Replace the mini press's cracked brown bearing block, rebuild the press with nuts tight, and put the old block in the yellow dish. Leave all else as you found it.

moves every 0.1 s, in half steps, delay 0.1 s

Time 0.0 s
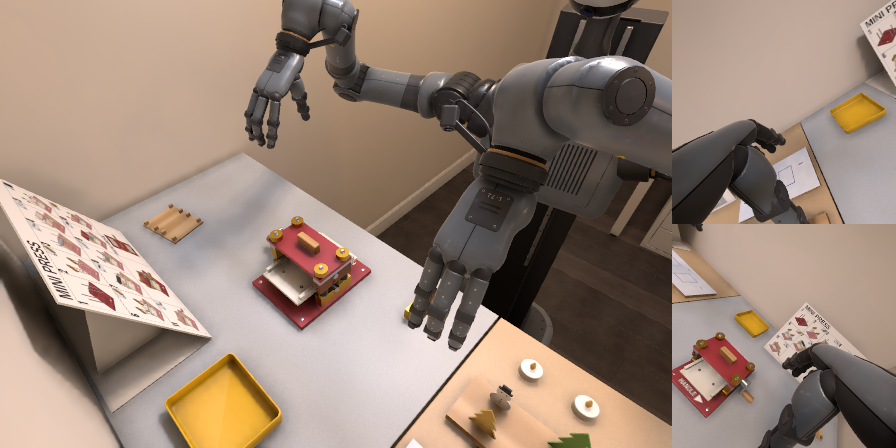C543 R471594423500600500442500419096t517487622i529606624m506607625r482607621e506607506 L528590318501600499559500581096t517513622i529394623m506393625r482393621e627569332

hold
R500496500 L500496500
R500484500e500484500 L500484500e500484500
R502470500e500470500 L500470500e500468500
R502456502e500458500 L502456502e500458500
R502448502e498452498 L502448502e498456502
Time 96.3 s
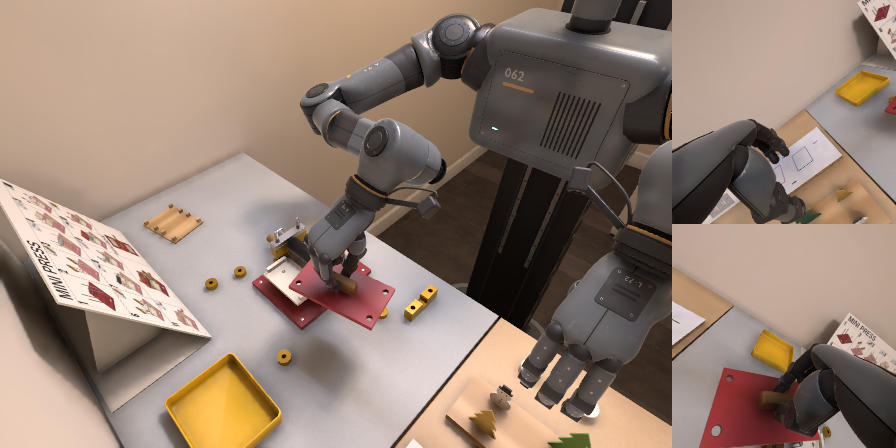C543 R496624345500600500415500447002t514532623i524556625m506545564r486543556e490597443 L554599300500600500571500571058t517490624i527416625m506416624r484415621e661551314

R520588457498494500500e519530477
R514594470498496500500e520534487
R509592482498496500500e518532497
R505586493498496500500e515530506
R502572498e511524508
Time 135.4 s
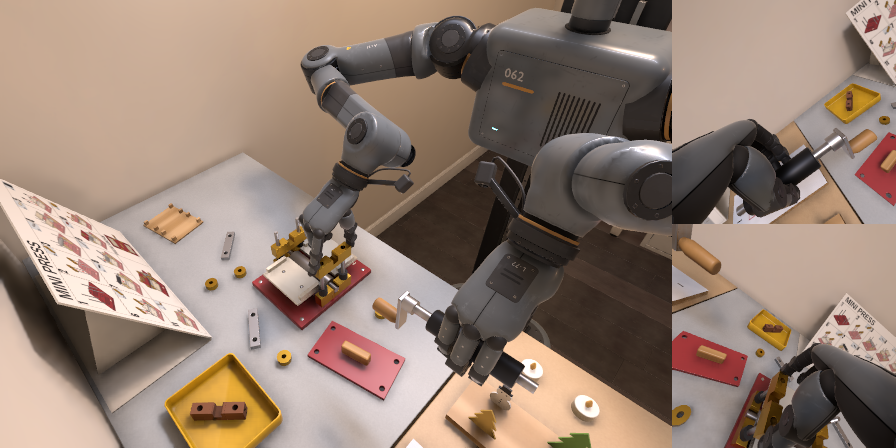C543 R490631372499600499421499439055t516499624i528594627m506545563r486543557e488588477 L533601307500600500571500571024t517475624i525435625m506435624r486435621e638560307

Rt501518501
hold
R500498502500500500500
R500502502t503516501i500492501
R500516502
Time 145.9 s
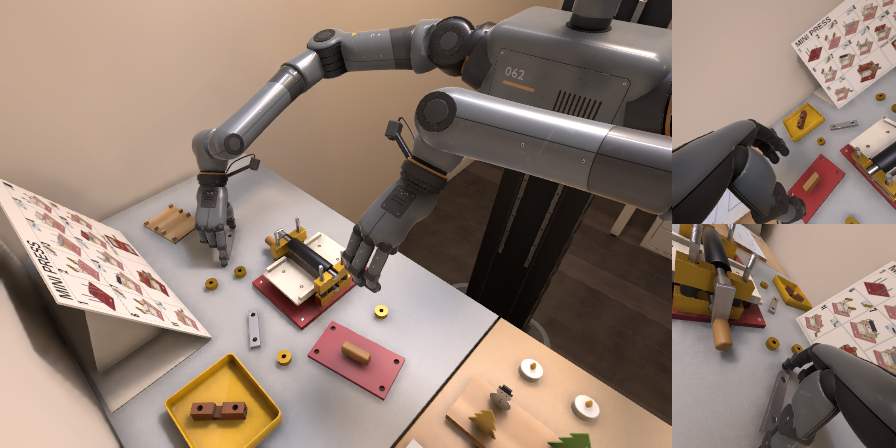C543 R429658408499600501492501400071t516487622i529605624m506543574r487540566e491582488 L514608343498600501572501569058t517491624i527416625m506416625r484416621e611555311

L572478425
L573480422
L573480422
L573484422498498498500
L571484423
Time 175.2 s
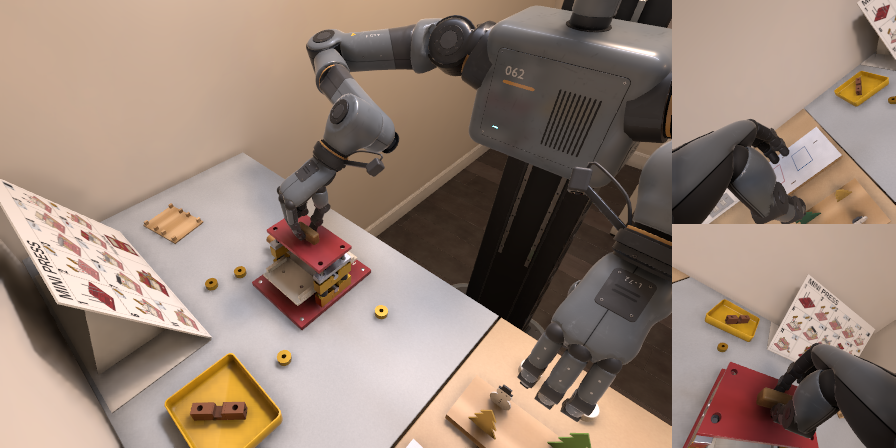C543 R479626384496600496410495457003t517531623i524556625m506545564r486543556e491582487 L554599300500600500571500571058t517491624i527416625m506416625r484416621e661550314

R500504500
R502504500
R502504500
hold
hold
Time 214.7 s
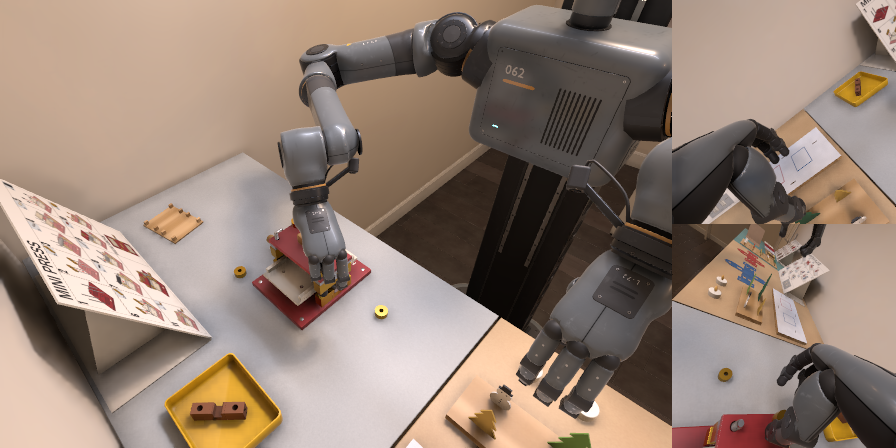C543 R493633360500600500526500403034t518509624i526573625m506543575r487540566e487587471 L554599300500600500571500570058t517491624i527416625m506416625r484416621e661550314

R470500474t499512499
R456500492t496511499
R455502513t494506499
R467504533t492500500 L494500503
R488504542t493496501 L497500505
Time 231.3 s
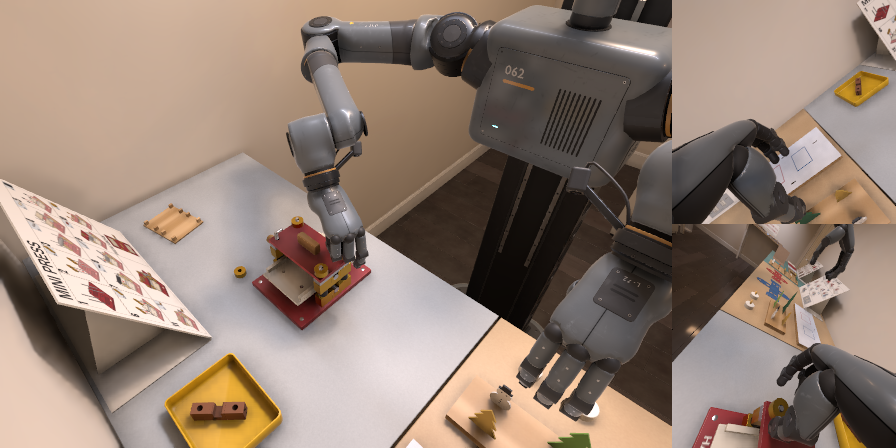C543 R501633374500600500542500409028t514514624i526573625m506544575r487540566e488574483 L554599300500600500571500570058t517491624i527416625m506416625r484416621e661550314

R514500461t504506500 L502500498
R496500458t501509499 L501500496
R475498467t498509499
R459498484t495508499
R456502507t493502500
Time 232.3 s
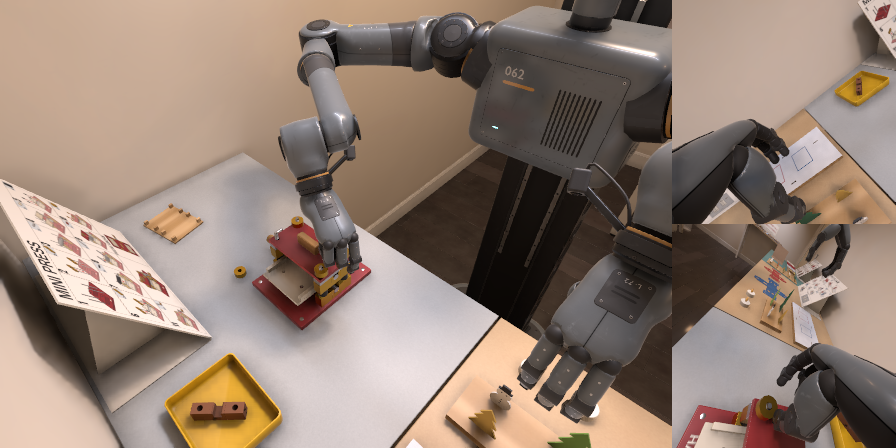C543 R496633373500600500542500409021t511521623i526573625m506544575r487540566e488574483 L554599300500600500571500571058t517491624i527416625m506416625r484416621e661550314

R541500492t506497501
R532498473t506501500 L504500497
R514498461t505505500
R494500458t502509500 L502502498
R475500467t498511500
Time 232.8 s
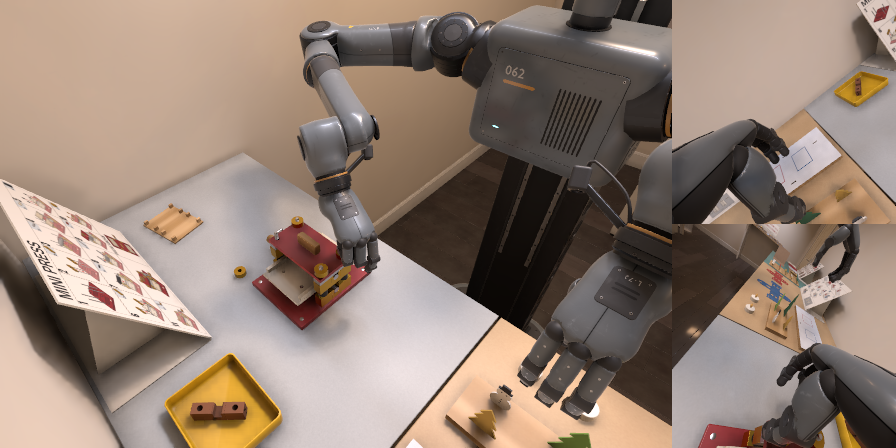C543 R504633369501600500542500409031t522511624i526573625m506544575r487540566e487577477 L555599300500600500571500570058t517491624i527416625m506416625r484416621e661550314

R459500482t495511499
R452500501t493506499
R461502526t491499500 L492500501
R484504541t492495500
R507502544t494491501
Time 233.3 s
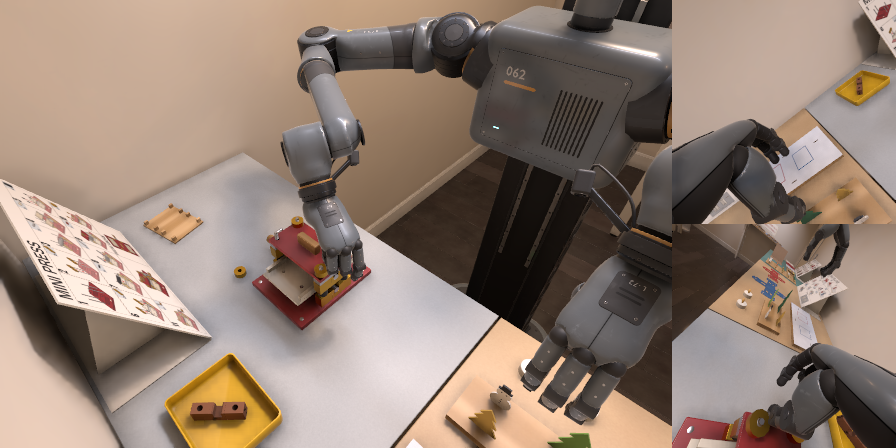C543 R496632368500600500542500409012t517530622i526573625m506544575r487540566e487576479 L555599299500600500571499571058t517491624i527416625m506416625r484416621e661550314

R525502533t498489501
R541500514t503491502e503490510
R541500492t506496501e497496492
R532500473t507501501e492510477 L502502498
R516500461t506505500 L503502495
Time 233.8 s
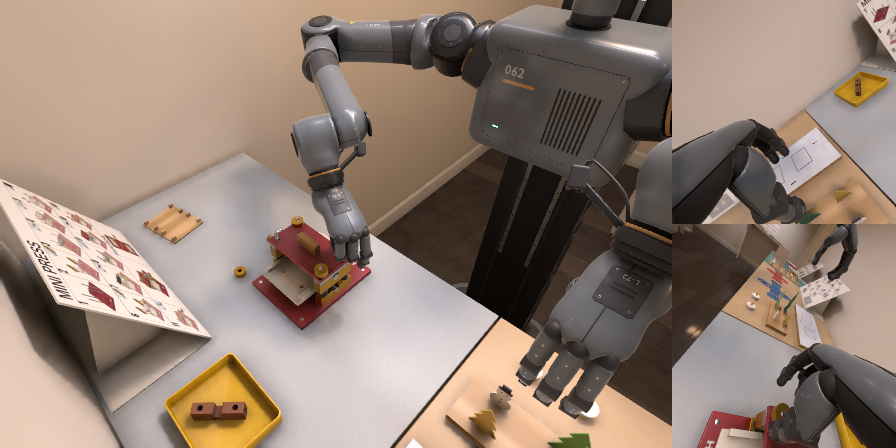C543 R502633373500600500542500409031t513511624i526573625m506544575r487540566e488575481 L554599300500600500571500570058t517491624i527416625m506416625r484416621e661550314

R496500458t503510500
R477500465t499513499
R459500480t495512499
R452500501t490508499
R463502526t491500500 L494502501
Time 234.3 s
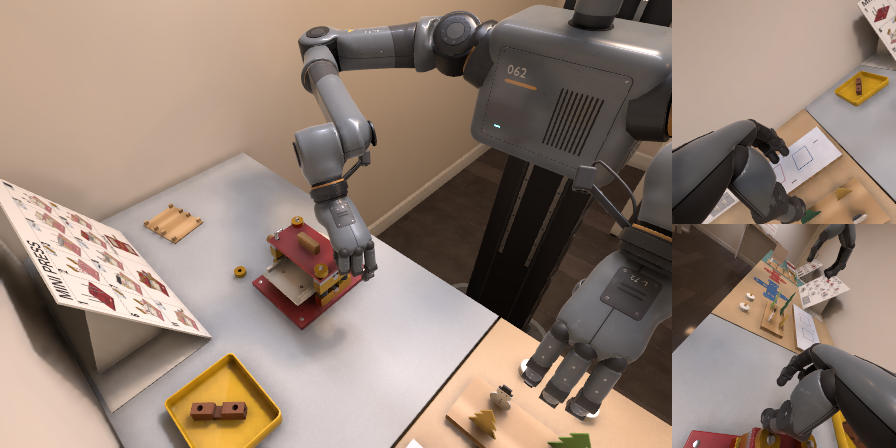C543 R499632366500600500542500409016t522526623i526573625m506544575r487540566e486577476 L556599299500600500571500571058t517491624i527416625m506416625r484416621e662550315

R484502539t494496500 L495498505
R506502542t496493501
R512500537t500491501
R504500528t504491502
R494498515t505495501
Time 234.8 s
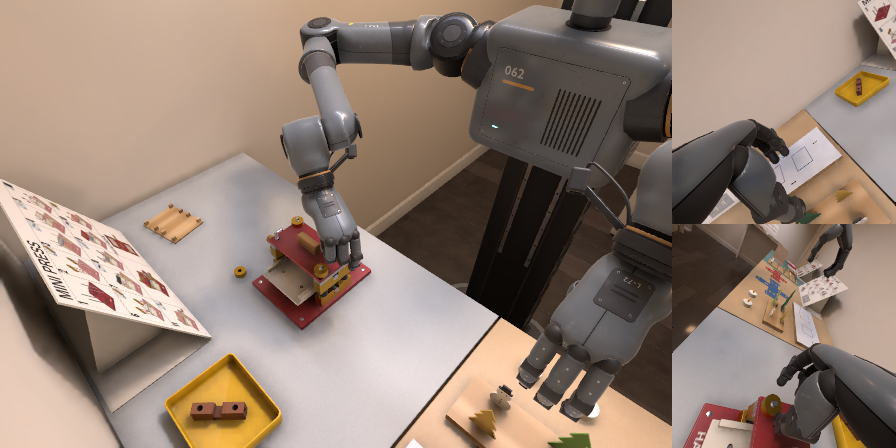C543 R497633375500600500542500409021t512521623i526573625m506544575r487540566e489573484 L554599300500600500571500571058t517491624i527416625m506416625r484416621e661550314

Rt503499500
Rt502501500 L502502498
R500500498
hold
R506500497
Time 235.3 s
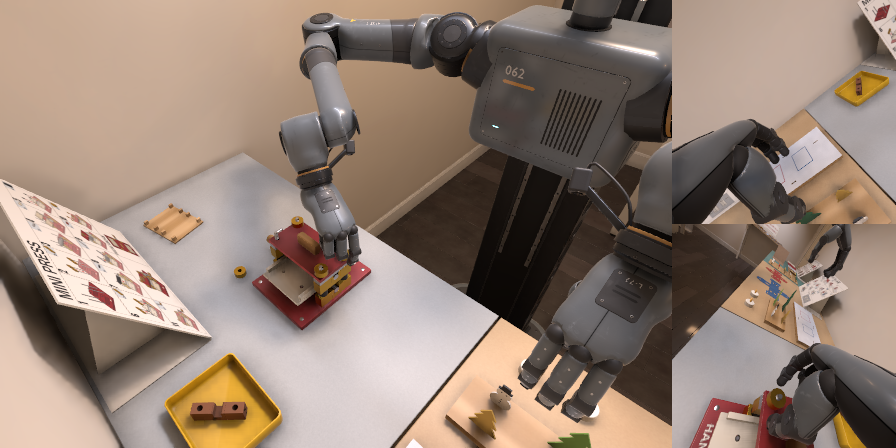C543 R496633376500600500542500409023t516519624i526573625m506544575r487540566e489573484 L555599300500600500571500571058t517491624i527416625m506416625r484416621e661550314

R509502495
R521502493
R535500493
R538500486
R534500473 L500498502
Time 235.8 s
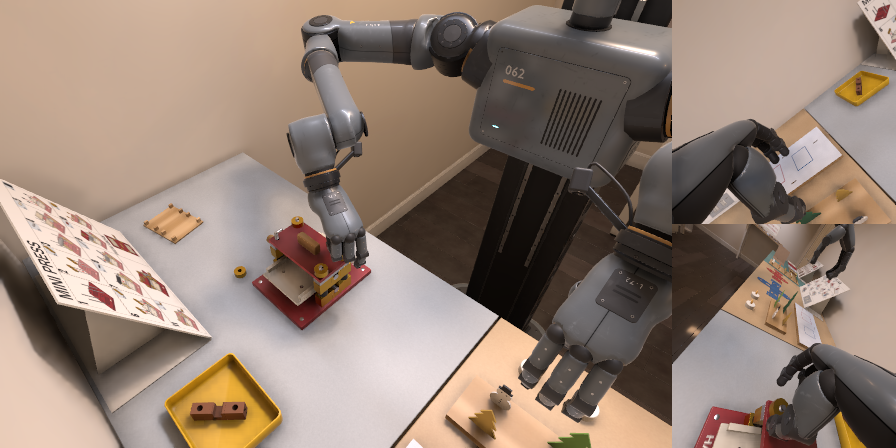C543 R501633374500600500542500409027t516516624i526573625m506544575r487540566e488574483 L554599300500600500571500571058t517491624i527416625m506416625r484416621e661550314

R516498459t501506500
R491500453t500507499
R471500466t499507499 L499502496
R456500488t496504499
R457500512t498501500 L496500503
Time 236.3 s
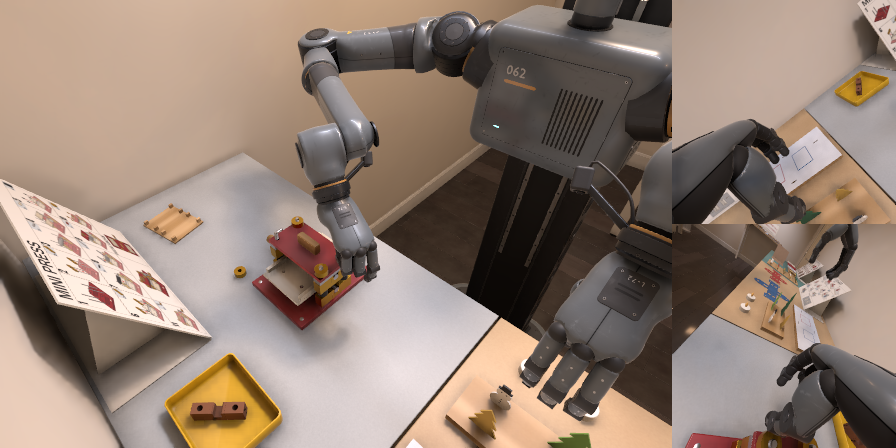C543 R501633365501600500542500409020t518523623i526573625m506544575r487540566e486578475 L555599299500600500571500571058t517491624i527416625m506416625r484416621e661550314

R468500531t499498500
R490500538t500495501
R510500539t500495501
R515502534t502493501e508478529 L502500500
R506500525t504495501e505478521
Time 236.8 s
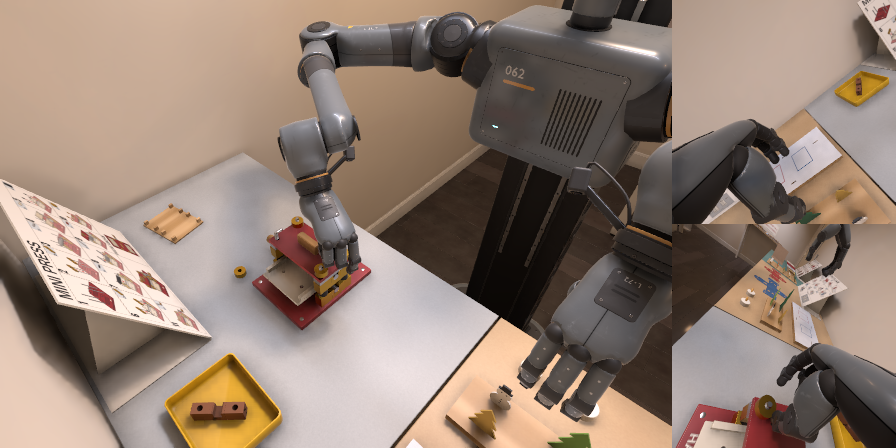C543 R496633373500600500542500409022t514520624i526573625m506544575r487540566e488574483 L554599300500600500571500571058t517491624i527416625m506416625r484416621e661550314

R494498515t504498500e503488510 Le502496502
R493498505t501501500
R496500499
Rt499502500
L502500500
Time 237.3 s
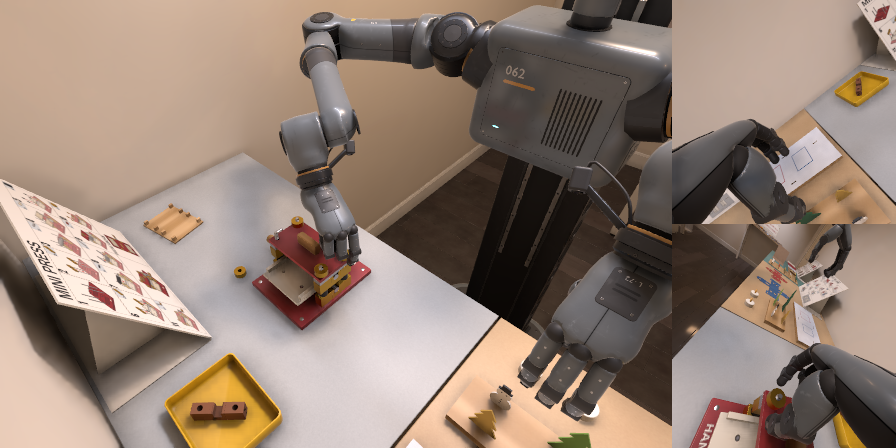C543 R496633376501600500542500409023t517519624i526573625m506544575r487540566e489573484 L554599300500600500571500571058t517491624i527416625m506416625r484416621e661549314

R506498499
R511500494
R523500492
R535500493
R538500486 L498500500
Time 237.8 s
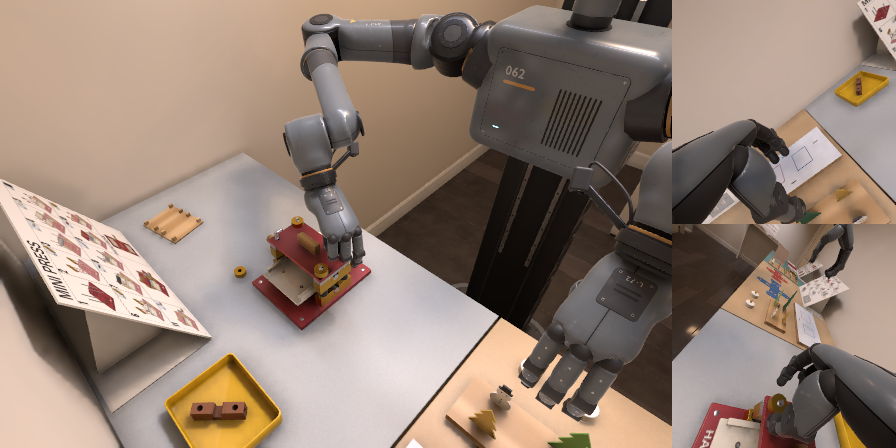C543 R499633375500600500542500409024t516518624i526573625m506544575r487540566e488573483 L555599300500600500571500571058t517491624i527416625m506416625r484416621e661549314

R534498471
R514498459t500505499 L502500500
R491500455
R469502466t498504499
R454500487t496503499
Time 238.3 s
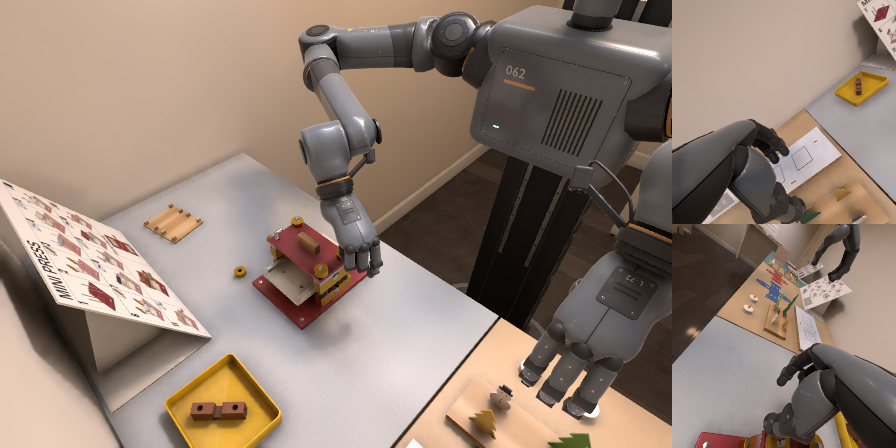C543 R503633366500600500542500409022t519521623i526573625m506544575r487540566e486578475 L555599300500600500571500571058t517491624i527416625m506416625r484416621e661549315

R457502512500500500500t498500500
R472500532t499498501
R494498539t500498501 L500498502
R512498539t501497501
R513500532t503497500
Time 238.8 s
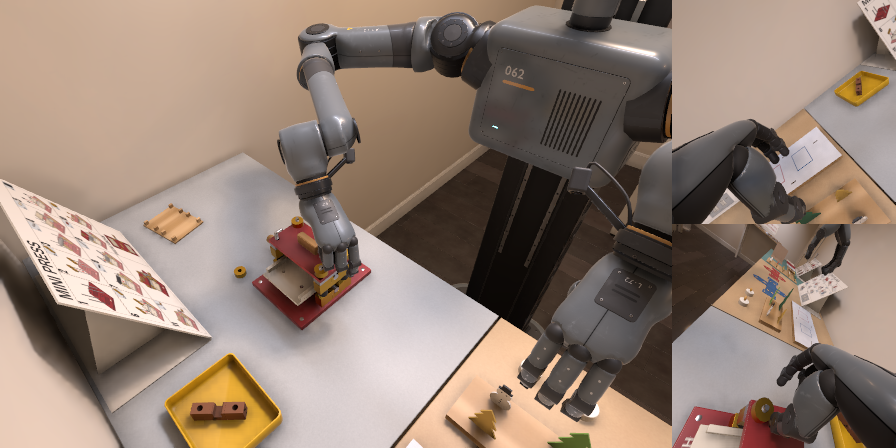C543 R495633371500600500542500409021t513522623i526573625m506544575r487540566e488575481 L554599300500600500571500571058t517491624i527416625m506416625r484416621e661549314

R502500524t505498500
R494500515t504500500
Rt500501500
R498500498 L502500500
L502500500
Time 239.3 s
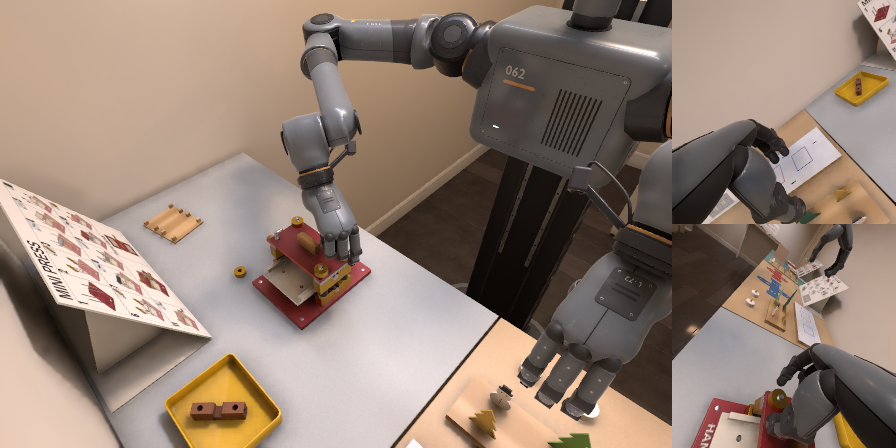C543 R496633376500600500542500409023t518519624i526573625m506544575r487540566e489573484 L554599300500600500571500571058t517491624i527416625m506416625r484416621e661549314

hold
Rt500505500i500495500
R500500502 L498500500
Rt500505500i500495500
Rt500504500i500494500
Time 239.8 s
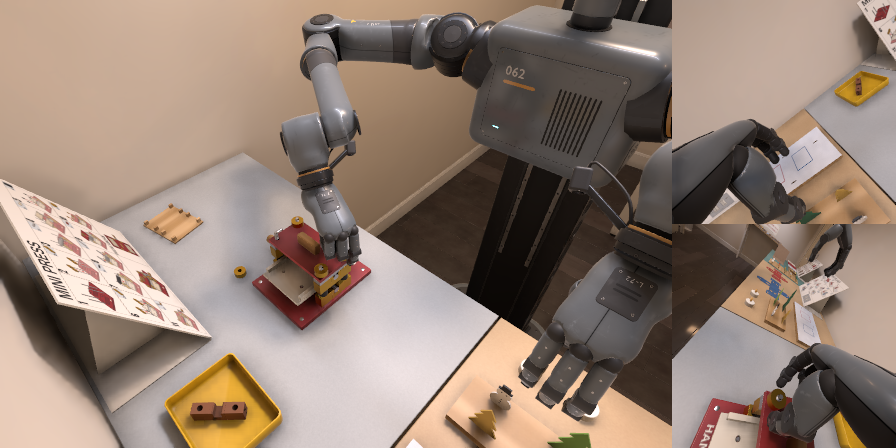C543 R496633376500600500542500409017t517524624i525569625m506544575r487540566e489573484 L554599300500600500571500571058t517491624i527416625m506416625r484416621e661549314

Rt500504500i500495500
R500498500t500504500i500494500
Rt500501500i500499500
Rt501511497i499487496m500500499r500500499
Rt502523492i498476490m500500497r500500497
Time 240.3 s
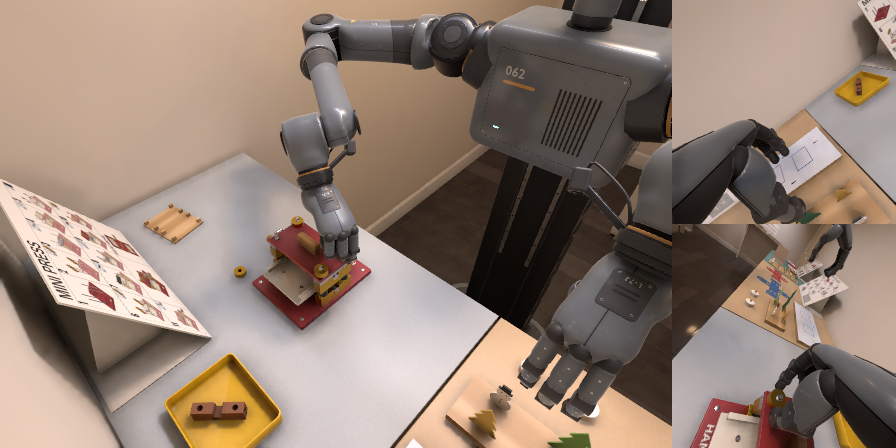C543 R496633376500600500542500409011t517527624i525565625m506544574r487540566e489573484 L554599300500600500571500571058t517491624i527416625m506416625r484416621e661549314

Rt503531487i497468484
R500500500t504530488m500500497r500500497
Rt505530488i497469485m500500497r500500497
R498498498500512500500t507529489m500500497r500500497
R496498499500536500500m500500497r500500497
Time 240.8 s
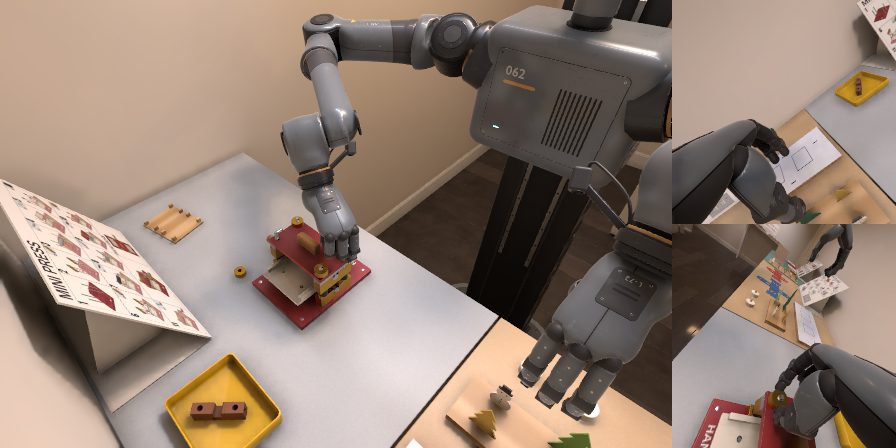C543 R496633376501600500539500408007t513530623i525562624m506544569r487540561e489573485 L554599300500600500571500571058t517491624i527416625m506416625r484416621e661549314

R494498501498552502500t509530488m500500497r500500497 L500500500
R494498501498556502500
R494498503498556500500t511530488m500500497r500501498
R494498503498558500500
R496498503500558500500
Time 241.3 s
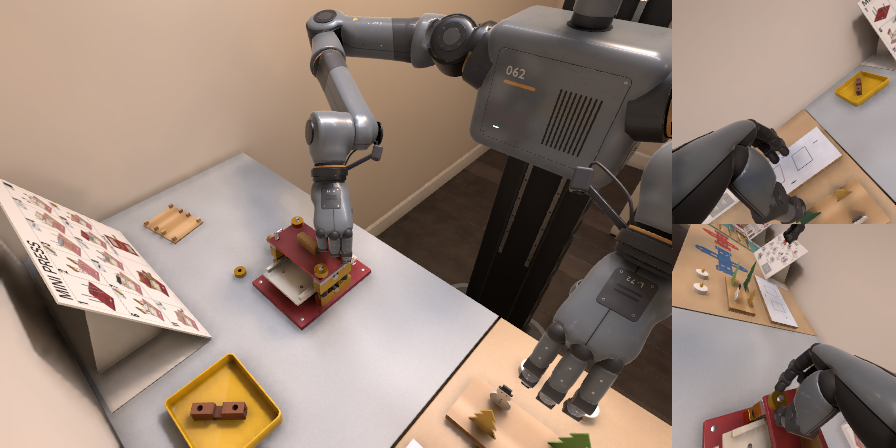C543 R496633376500600500490500401006t512530623i525561624m506544565r487541558e491574490 L555599300500600500571500571058t517491624i527416625m506416625r484416621e661549314

R496498503500558500500m500501498r500501499e499520496
R496498503498546500500
hold
R498498502500506502500t513530488r500501500
hold
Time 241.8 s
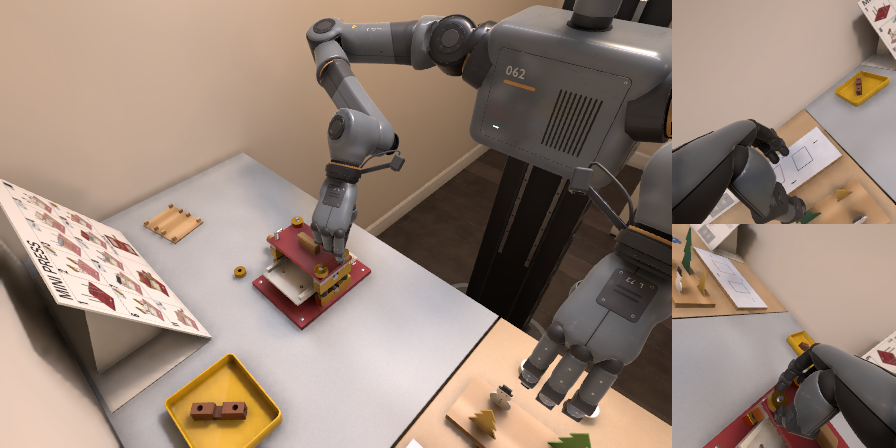C543 R495633376500600499460499408006t511530622i525561624m506545563r487542557e491577489 L555599300500600500571500571058t517491624i527416625m506416625r484416621e661549314

hold
R498496502t508516496i499485494
Rt499500500i500499500
Rt500499500i500501500
R498492502t500499500i500501500
R498476502t501498500i500501500
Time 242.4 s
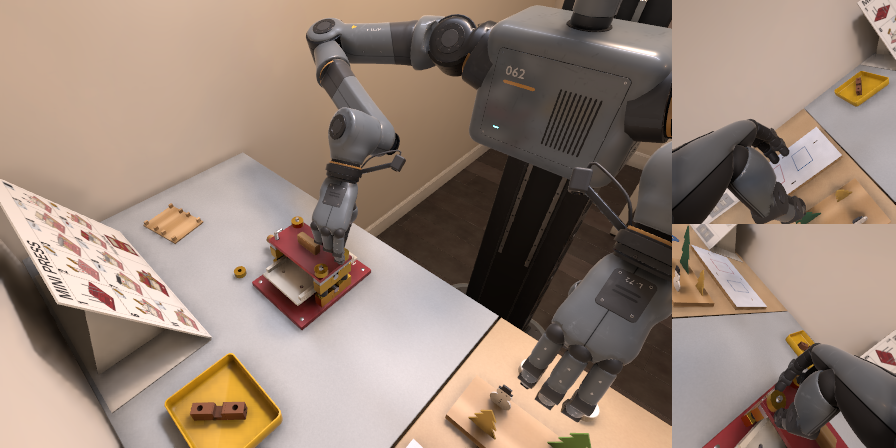C543 R495633376500600499459499409010t510528623i525564625m506545563r486543557e491577489 L554599300500600500571500571058t517491624i527416625m506416625r484416621e661549314

R496458501t500497500i500501500
R482446503t503492500i501508500m500499504r500498503 L502500500
R462444506t504488501i501513500m500498507r500499505
R431456512t504490501m500499508r500499505
R406472518t503494500m500500506r500499506
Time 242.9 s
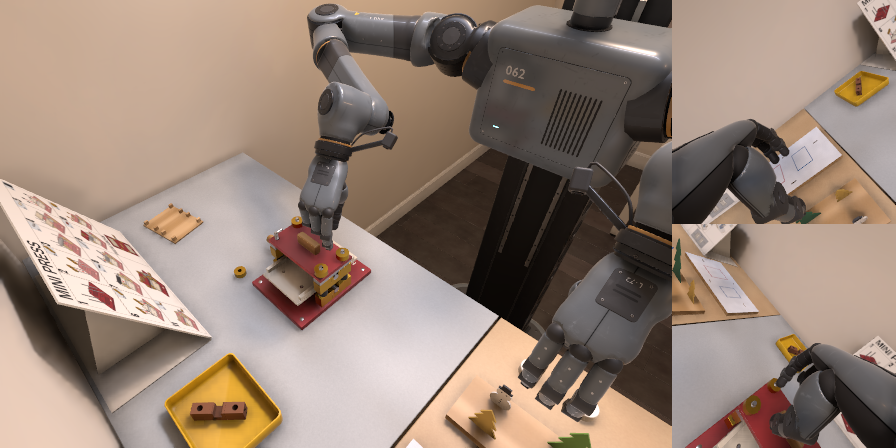C543 R487620378500600500460500409026t514517624i526575625m506543570r487541561e492568491 L555599300500600500571500571058t517491624i527416625m506416625r484416621e661549314

R394492520502502500500t502498500m500501505r500499505
R390510521
R394532520m500500502
R402548519r500500501
R410562518
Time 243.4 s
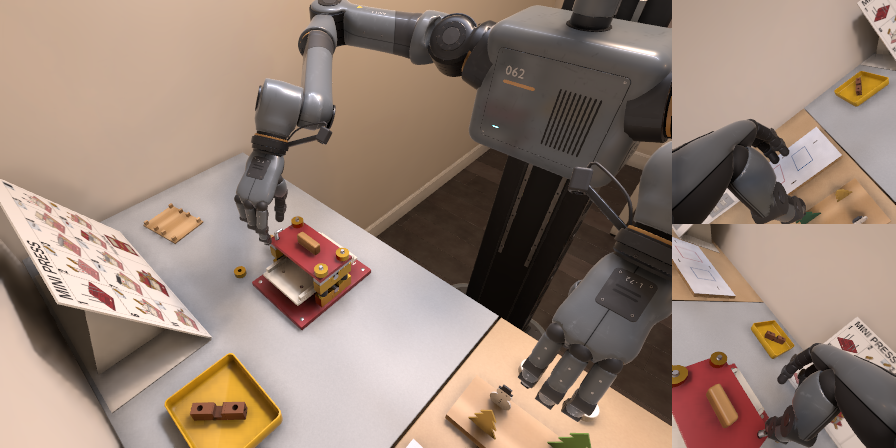C543 R459624383500600500459500409029t516515624i526577625m506544575r487540566e492567492 L555599300500600500571500571058t517491624i527416625m506416625r484416621e661549314

R418574516500502500500
R430586517 L498500500
R443588513500502502500
R461576508e495532482
R477556506
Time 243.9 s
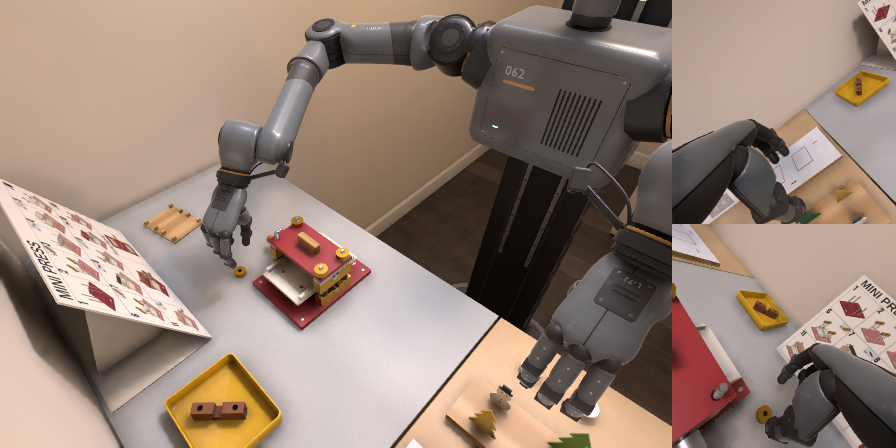C543 R441646387501600500458501409029t516515624i526577625m506544575r487540567e490578487 L554599300500600500571500571058t517491624i527416625m506416625r484416621e661549314

R490528501
R498510502
hold
R500498500
hold
hold
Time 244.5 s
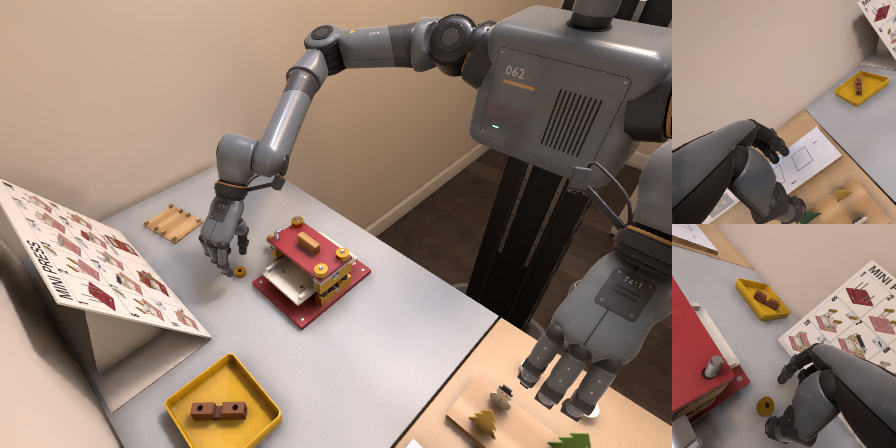C543 R439649387500600500458500409029t516515624i526577625m506544575r487540567e490580486 L554599300500600500571500571058t517491624i527416625m506416625r484416621e661549314

hold
R500498498
hold
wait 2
R502518502t501505500i500495500
R502536502
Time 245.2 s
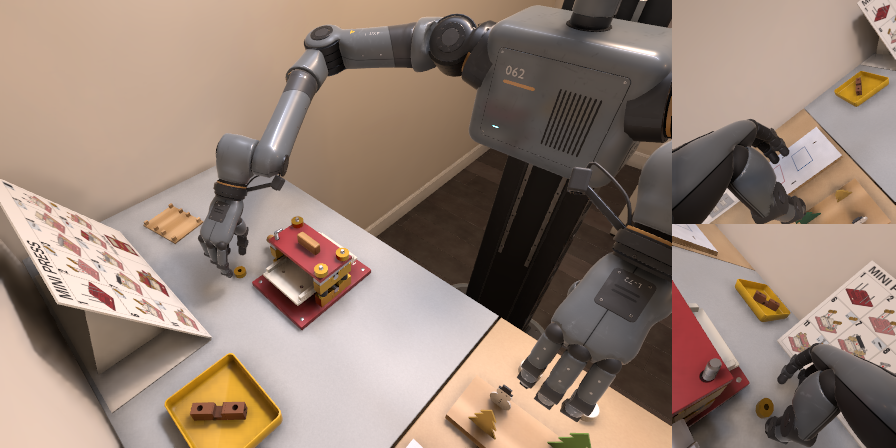C543 R439650387500600500458500409027t516516624i526576625m506544575r487540567e490580485 L554599300500600500571500571058t517491624i527416625m506416625r484416621e661549314

R500542502t500505500i499495500
R500534500t500504500i500495500
R500520500t500504500i500495500
Rt500504500i500495500
Rt500504500i500495500
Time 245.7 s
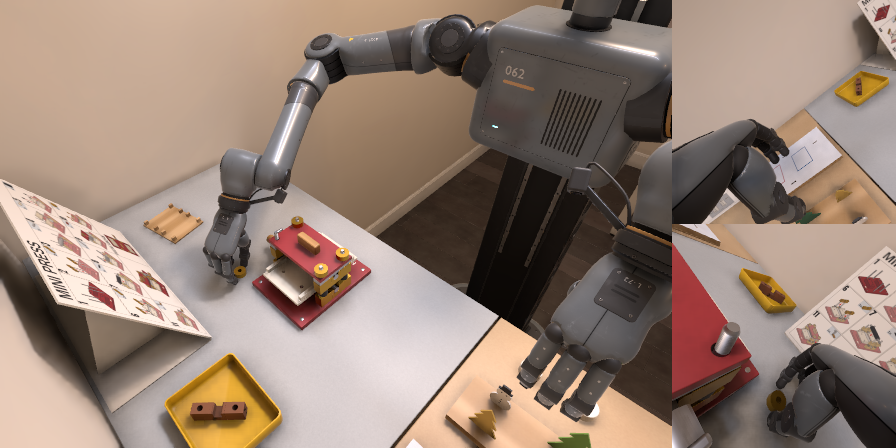C543 R439657387500600500458500409016t517523624i525568625m506544575r487540567e490584484 L554599300500600500571500571058t517491624i527416625m506416625r484416621e661549314

Rt500504500i500495500
Rt500505500i500495500
Rt500505500i500495500
Rt500501499i500498499
Rt501505499i500494498m500500498r500500498
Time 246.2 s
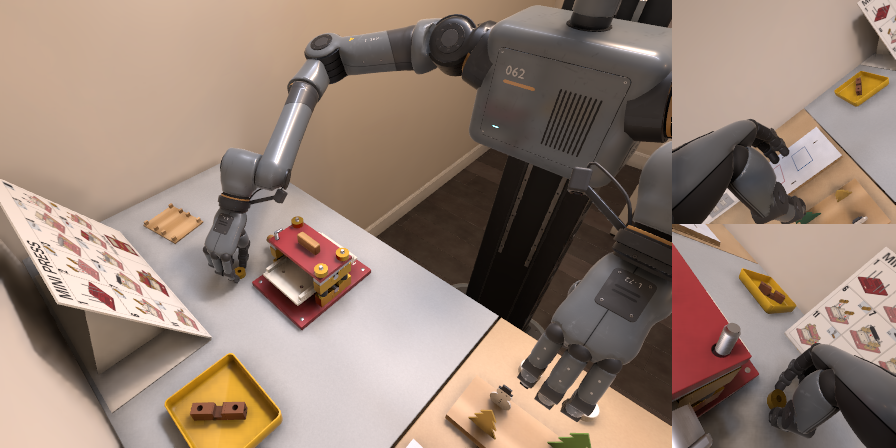C543 R439657387500600500458500409011t517526624i525563625m506544575r487540567e490584484 L554599300500600500571500571058t517491624i527416625m506416625r484416621e661549314

Rt501506498i500493497m500500497r500500497
Rt501507499m500500497r500500497
Rm500500497r500500497
Rm500500497r500500497
Rm500500497r500500497
hold
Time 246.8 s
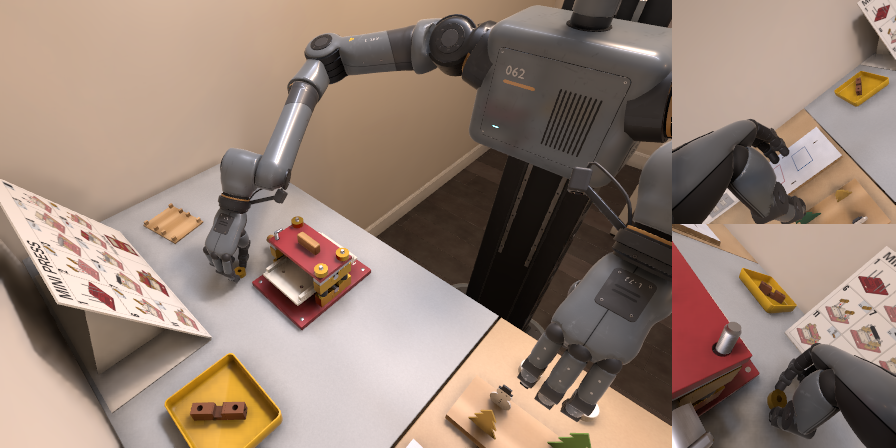C543 R439658387500600500458500409010t517527624i525563624m506544570r487540562e490584484 L554599300500600500571500571058t517491624i527416625m506416625r484416621e661549314

R500502500m500500497r500501498
hold
R500502502
Rm500501498r500501498
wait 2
R500500500
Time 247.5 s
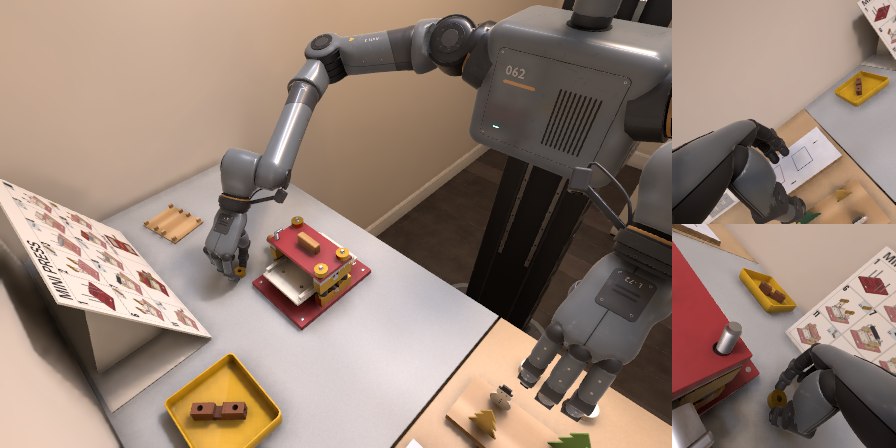C543 R439658387500600500458500409010t517527624i525563624m506545565r487542558e490584484 L554599300500600500571500571058t517491624i527416625m506416625r484416621e661549314

R500496500
R500492500
R500484500500498500500
R508464501500490500500
R516442502500480500500
R525426502500474500500
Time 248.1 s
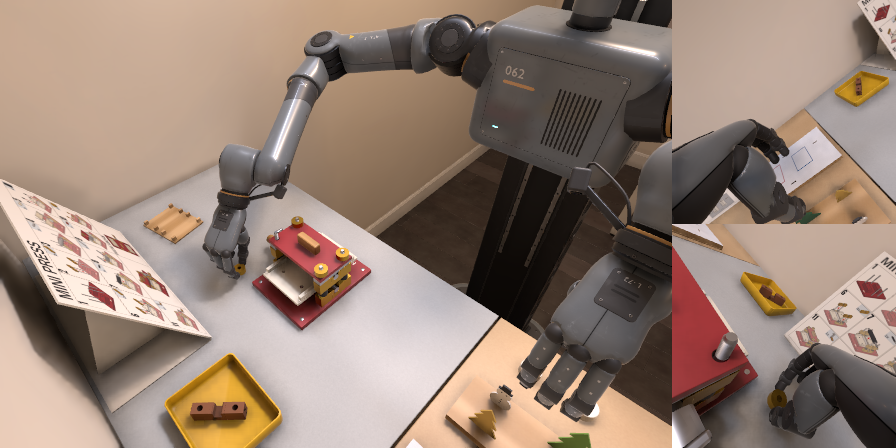C543 R440652387500600500462500407010t516527624i525563624m506545565r487542558e490580486 L554599300500600500571500571058t517491624i527416625m506416625r484416621e661549314

R531418503500470500500
R539418504500468500500
R545420503500468498500
R553426502500468498500
R557434504500470500500
